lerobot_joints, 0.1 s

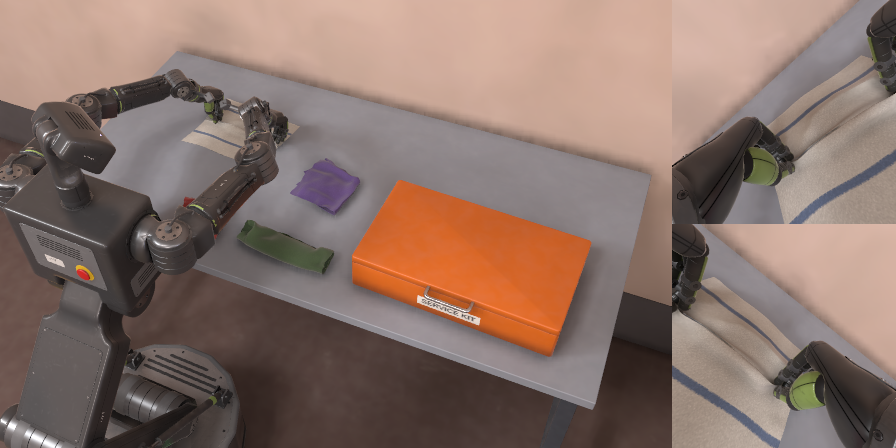R joints 89 9 -109 47 75 -46 50, 705 -75 17, 1 4 -100, 100 1 1, 0, tips 14 38 125, 21 52 126, 5 51 125, -13 47 122, -28 49 109. L joints 86 13 -101 40 84 -42 25, 725 120 18, 1 -6 -100, -99 15 -2, 0, tips 15 -38 125, 21 -52 126, 4 -52 126, -12 -47 122, -28 -49 110. Torso joints 333. Base. Camera -788 -1031 1562, 60 30 -74, 42 -91 -2
{"right_j1.pos": 89.2, "right_j2.pos": 9.5, "right_j3.pos": -108.7, "right_j4.pos": 47.2, "right_j5.pos": 75.4, "right_j6.pos": -45.9, "right_j7.pos": 50.3, "right_grip.pos": 0, "right_thumb_x.pos": 14.4, "right_thumb_y.pos": 37.5, "right_thumb_z.pos": 125.0, "right_index_x.pos": 20.6, "right_index_y.pos": 51.5, "right_index_z.pos": 125.9, "right_middle_x.pos": 4.5, "right_middle_y.pos": 51.4, "right_middle_z.pos": 125.3, "right_ring_x.pos": -13.0, "right_ring_y.pos": 47.4, "right_ring_z.pos": 121.8, "right_little_x.pos": -27.7, "right_little_y.pos": 49.3, "right_little_z.pos": 109.5, "left_j1.pos": 85.8, "left_j2.pos": 13.1, "left_j3.pos": -100.9, "left_j4.pos": 39.8, "left_j5.pos": 83.8, "left_j6.pos": -42.2, "left_j7.pos": 25.1, "left_grip.pos": 0, "left_thumb_x.pos": 15.3, "left_thumb_y.pos": -37.5, "left_thumb_z.pos": 125.2, "left_index_x.pos": 20.5, "left_index_y.pos": -51.9, "left_index_z.pos": 126.1, "left_middle_x.pos": 3.9, "left_middle_y.pos": -51.8, "left_middle_z.pos": 126.1, "left_ring_x.pos": -12.3, "left_ring_y.pos": -47.0, "left_ring_z.pos": 121.8, "left_little_x.pos": -27.9, "left_little_y.pos": -49.1, "left_little_z.pos": 109.5, "t1.pos": 332.5, "forward.pos": 0.0, "left.pos": 0.0, "turn_left.pos": 0.0}

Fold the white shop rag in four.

{"right_j1.pos": 90.3, "right_j2.pos": 9.6, "right_j3.pos": -110.4, "right_j4.pos": 47.9, "right_j5.pos": 76.7, "right_j6.pos": -45.6, "right_j7.pos": 50.8, "right_grip.pos": 0, "right_thumb_x.pos": 17.0, "right_thumb_y.pos": 57.8, "right_thumb_z.pos": 117.3, "right_index_x.pos": 19.7, "right_index_y.pos": 39.1, "right_index_z.pos": 120.9, "right_middle_x.pos": 4.7, "right_middle_y.pos": 46.3, "right_middle_z.pos": 122.8, "right_ring_x.pos": -12.9, "right_ring_y.pos": 46.7, "right_ring_z.pos": 121.6, "right_little_x.pos": -27.7, "right_little_y.pos": 49.2, "right_little_z.pos": 109.5, "left_j1.pos": 86.1, "left_j2.pos": 13.7, "left_j3.pos": -101.1, "left_j4.pos": 40.8, "left_j5.pos": 83.5, "left_j6.pos": -42.7, "left_j7.pos": 25.7, "left_grip.pos": 0, "left_thumb_x.pos": 17.0, "left_thumb_y.pos": -59.7, "left_thumb_z.pos": 116.7, "left_index_x.pos": 19.7, "left_index_y.pos": -38.9, "left_index_z.pos": 120.9, "left_middle_x.pos": 4.5, "left_middle_y.pos": -45.3, "left_middle_z.pos": 122.9, "left_ring_x.pos": -12.3, "left_ring_y.pos": -46.9, "left_ring_z.pos": 121.8, "left_little_x.pos": -27.8, "left_little_y.pos": -49.0, "left_little_z.pos": 109.5, "t1.pos": 336.3, "forward.pos": 0.0, "left.pos": -0.2, "turn_left.pos": 0.0}
